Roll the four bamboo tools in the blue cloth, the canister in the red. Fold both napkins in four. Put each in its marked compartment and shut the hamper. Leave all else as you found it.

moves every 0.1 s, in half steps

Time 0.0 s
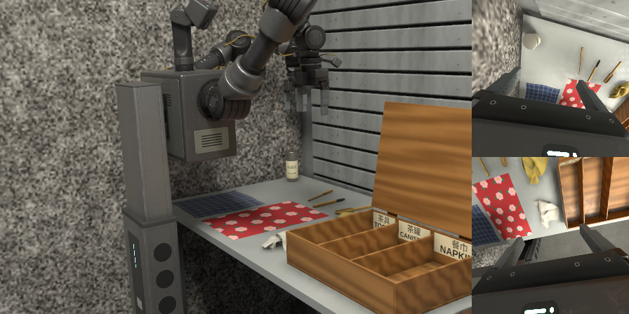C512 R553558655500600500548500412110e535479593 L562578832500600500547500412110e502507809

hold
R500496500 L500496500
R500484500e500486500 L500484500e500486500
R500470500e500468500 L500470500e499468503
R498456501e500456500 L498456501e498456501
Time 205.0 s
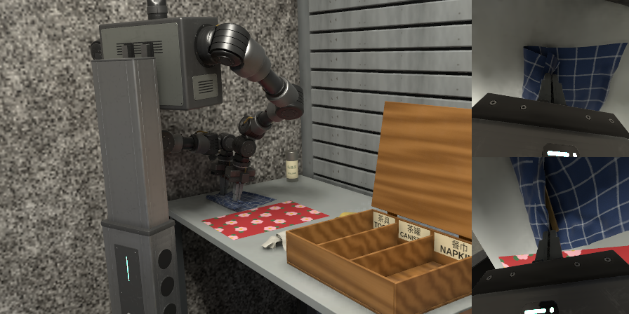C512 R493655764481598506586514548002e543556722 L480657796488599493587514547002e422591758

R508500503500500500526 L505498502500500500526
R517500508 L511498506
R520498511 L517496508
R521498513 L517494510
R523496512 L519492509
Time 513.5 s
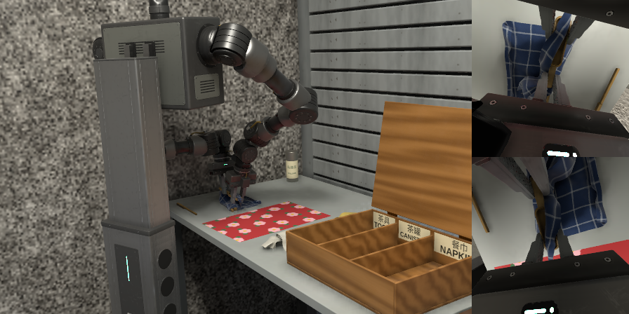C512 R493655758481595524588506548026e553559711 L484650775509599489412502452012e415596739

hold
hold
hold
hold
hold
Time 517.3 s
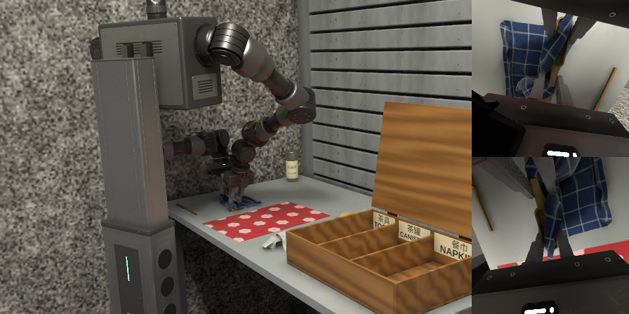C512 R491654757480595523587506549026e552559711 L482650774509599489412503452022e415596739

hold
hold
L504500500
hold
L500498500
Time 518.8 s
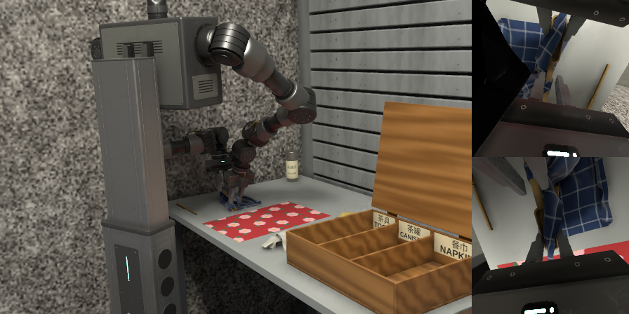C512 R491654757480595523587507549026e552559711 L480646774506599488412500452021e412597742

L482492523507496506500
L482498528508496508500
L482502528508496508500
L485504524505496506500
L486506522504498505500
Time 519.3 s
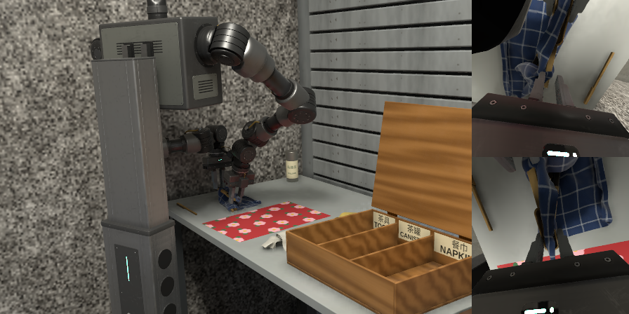C512 R491655757480595523587507549026e552559711 L476646781501600495414498449021e409597749

L489506516
L493506510
L496504506
hold
hold
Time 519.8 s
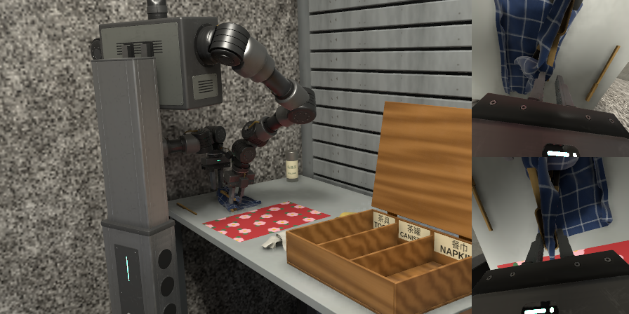C512 R491655757480595522587507549026e552559711 L474647783500600496414498449021e408597749

hold
hold
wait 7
L501494497502498499497
L505488496501498497500
L508486492501498497500
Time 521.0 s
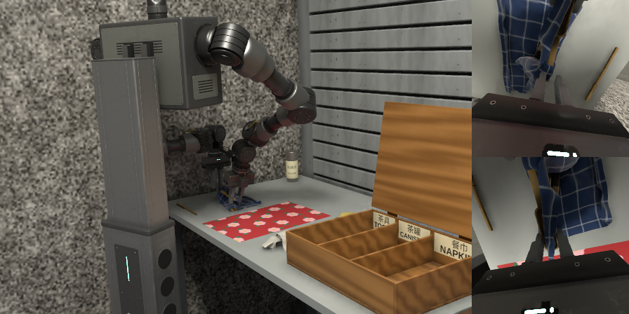C512 R491654757480595523587507549026e552559711 L475645783501600496415499448018e408597750

L512486488501498497500
L515488485
L515494480
L516498477
L516500477
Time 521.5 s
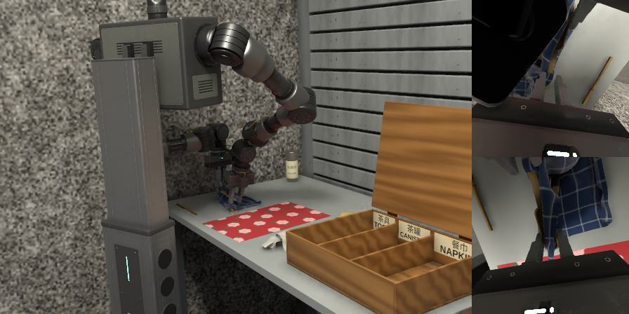C512 R491654757480595523587507549026e552559711 L478643779502600497415500447018e409596749

L517502479
L517506479
L512514484
L506520489
L502522495
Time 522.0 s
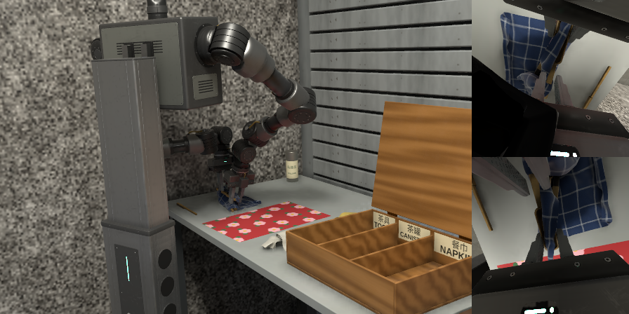C512 R491654757480595523587507549026e552559711 L482646774502600497415500448018e411596747

L501520497
L499516498
L500512500
L500506500
hold
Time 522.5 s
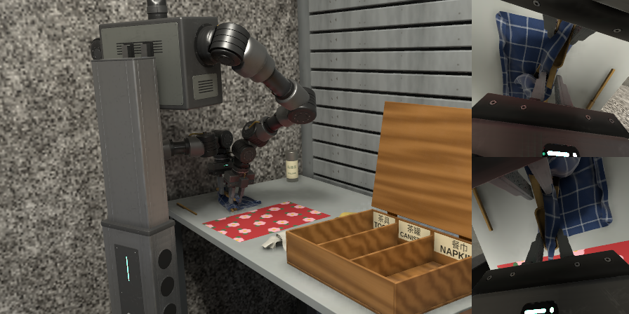C512 R491654757480595523587507549026e552559711 L482650774502600497415500448018e412596745

L500500500
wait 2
R500500500 L500502500500500500496
hold
L500502500
L500500500502500499496
hold
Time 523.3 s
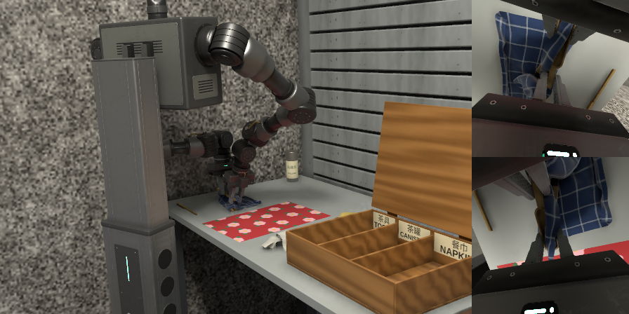C512 R491655757480595523587507549026e552559711 L482650774502600497415500448013e411596745

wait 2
L500500500500498500497
L500500500500498500497
L500500500500500500497
hold
L501500502500498500497
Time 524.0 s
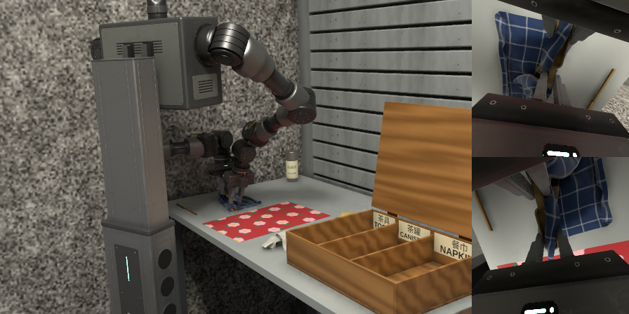C512 R491655757480595523587507549026e552559711 L482650774502600497415500448013e411596745

L501500502500498500497
hold
L500500500
hold
L500500500502500499506
hold
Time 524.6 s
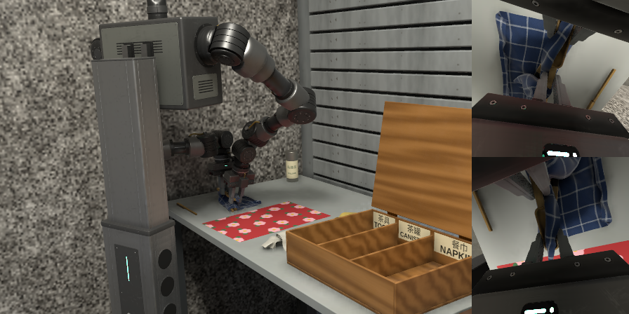C512 R491654757480595523587507548026e552559711 L482650774502600497415500448013e412596745

L497500499500498500500
hold
hold
hold
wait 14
L497500499500500500490
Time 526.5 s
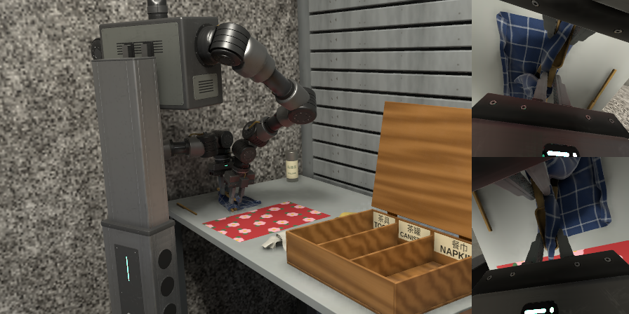C512 R492654757480595523587507549026e552559711 L482650774502600497415500448013e412596745

hold
hold
hold
hold
hold
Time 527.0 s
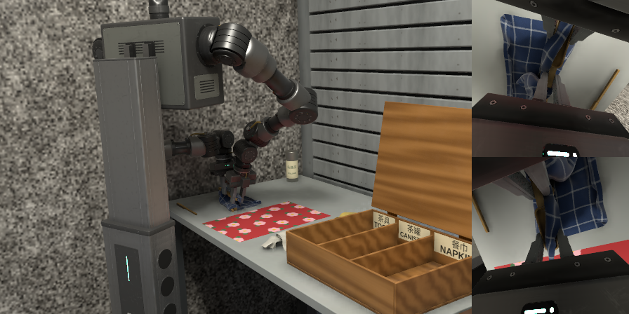C512 R493655758481595524587506548026e553559711 L484650775503600498414501449012e412596745

hold
L486500493499496503506
hold
hold
hold
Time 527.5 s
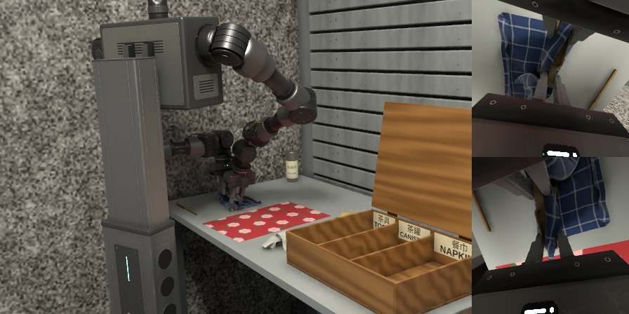C512 R492655758480595523587506548026e552559711 L483650774502600498415501448013e412596745

hold
hold
hold
hold
hold
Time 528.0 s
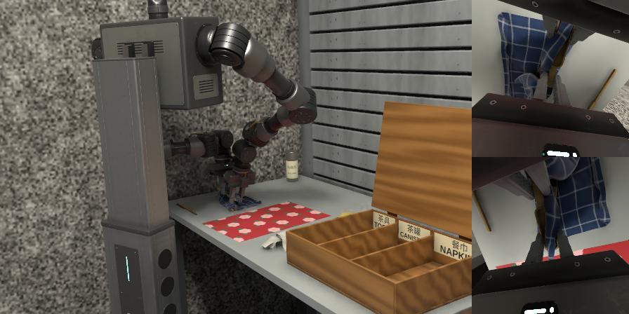C512 R492655758480595523587506548026e552559711 L483650774502600498415501448013e412596745

hold
R497498499500500500500
L495502498
hold
hold
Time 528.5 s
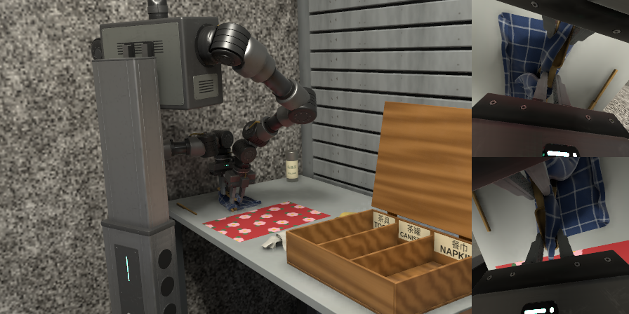C512 R492655758480595523587506549026e552559711 L483650774502600498415501448013e412596745

hold
R497498497500500500518
hold
hold
hold
hold
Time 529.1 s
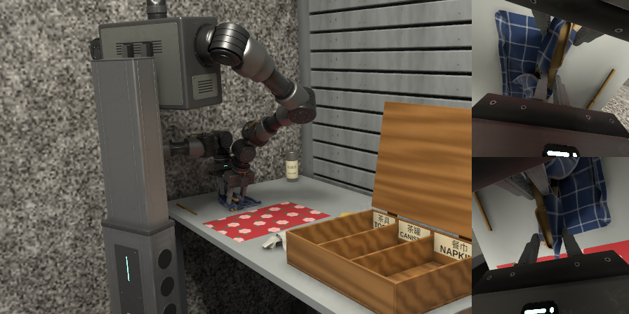C512 R491654757480595523587506549044e552559711 L482650774502600497415500447012e411596745

hold
hold
hold
hold
R499490494
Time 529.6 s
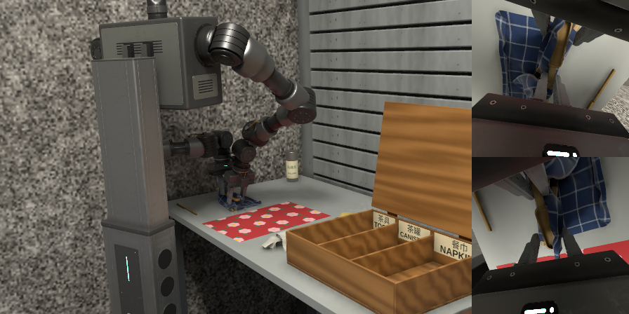C512 R492654757480595523587506549044e552559711 L482650774502600497415500447012e411596745

R501480488501502502500
R507476486
R508480483
R509482481
R509486481
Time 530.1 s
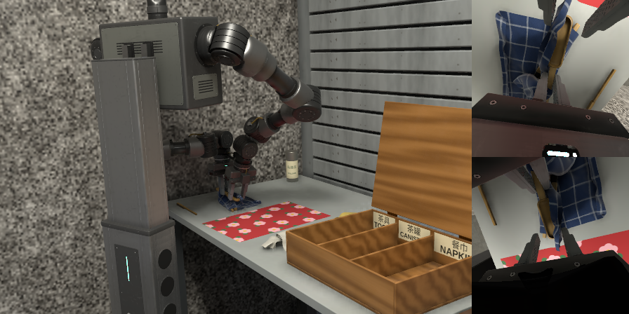C512 R493649753480595524588507548044e557557708 L482650774502600497415500447012e411596745

R508492488
hold
hold
hold
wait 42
R500500500497500499486 L500500500500500500490
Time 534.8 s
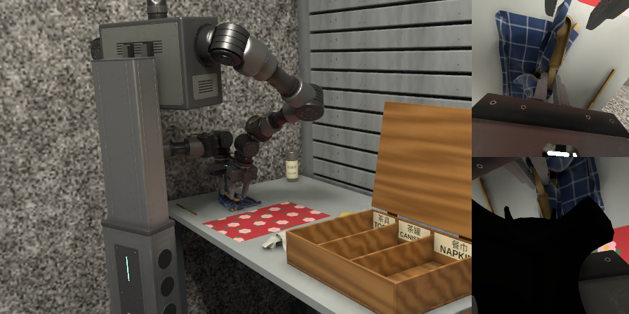C512 R494648752480595524588507548044e558556707 L482650774502600497415500447012e411596745

R502500499497500497500
R503502501496500495500
R504502500495500494500
R506502499495500494500
R504500500495500494500
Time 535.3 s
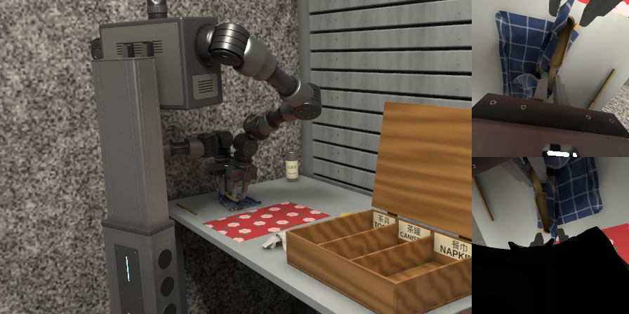C512 R495649752484597520588505548030e556555710 L482650774502600497415500448012e412596745

R504500500495502494500
R504500500495502494500
R506502499495500494500
R505502502496500495500
R504502500496500495500
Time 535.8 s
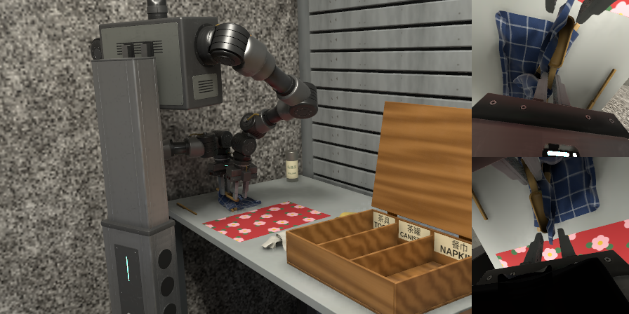C512 R496649752489598516588503547030e554555714 L482650774502600497415500448012e412596745

R504500500495500494500
R504500498495500494500
R503500501496502495500
R502502499497502497500
R502500499497500497500
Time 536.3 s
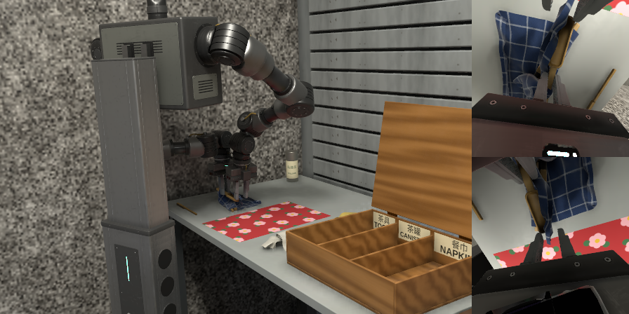C512 R497649752493599512589501546030e551554716 L482650774502600497415500448012e412596745

hold
R500500500
hold
hold
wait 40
R502500495
